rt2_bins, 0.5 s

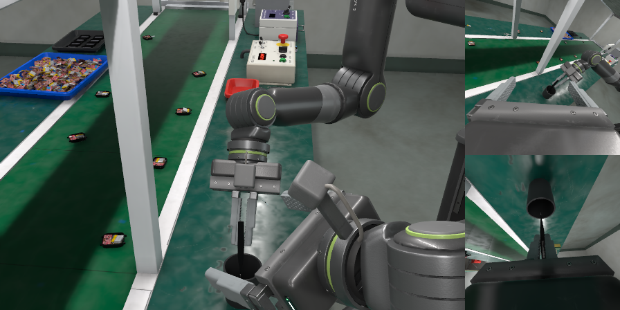R 508 -117 904, 45 44 -78, -70 71 0, 9. L 625 47 1077, -2 -90 -43, -95 -12 29, 110. Camera 880 325 1400, -54 -67 -51, -78 62 0

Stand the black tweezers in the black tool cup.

0 128 128 87 128 128 127 241 128 128 128 128 128 128 0
